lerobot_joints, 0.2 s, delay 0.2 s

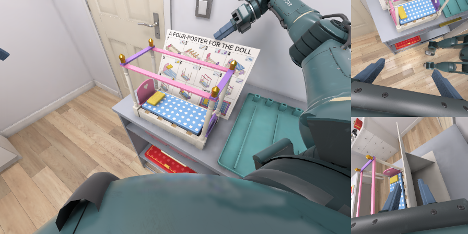R joints 93 55 -76 31 -54 93 -39, 582 -479 273, 38 66 -65, 45 -75 -49, 39. L joints 113 45 -88 82 -55 93 130, 487 179 353, -3 -44 -90, -100 7 0, 110. Torso joints 389. Base. Head -27 49. Camera 99 -35 494, 58 -29 -76, -45 -89 0
{"right_j1.pos": 93.2, "right_j2.pos": 55.0, "right_j3.pos": -75.9, "right_j4.pos": 30.7, "right_j5.pos": -54.2, "right_j6.pos": 92.8, "right_j7.pos": -39.2, "right_grip.pos": 36, "left_j1.pos": 112.7, "left_j2.pos": 45.4, "left_j3.pos": -88.3, "left_j4.pos": 82.4, "left_j5.pos": -54.9, "left_j6.pos": 93.1, "left_j7.pos": 130.1, "left_grip.pos": 100, "t1.pos": 389.3, "forward.pos": 0.0, "left.pos": 0.0, "turn_left.pos": 0.0, "pan.pos": -26.7, "tilt.pos": 49.4}

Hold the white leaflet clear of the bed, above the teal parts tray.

{"right_j1.pos": 92.3, "right_j2.pos": 54.9, "right_j3.pos": -75.8, "right_j4.pos": 31.8, "right_j5.pos": -54.0, "right_j6.pos": 91.5, "right_j7.pos": -38.8, "right_grip.pos": 36, "left_j1.pos": 112.6, "left_j2.pos": 45.4, "left_j3.pos": -88.3, "left_j4.pos": 82.3, "left_j5.pos": -54.9, "left_j6.pos": 93.1, "left_j7.pos": 130.1, "left_grip.pos": 100, "t1.pos": 389.3, "forward.pos": 0.0, "left.pos": 0.0, "turn_left.pos": 0.0, "pan.pos": -26.6, "tilt.pos": 49.4}
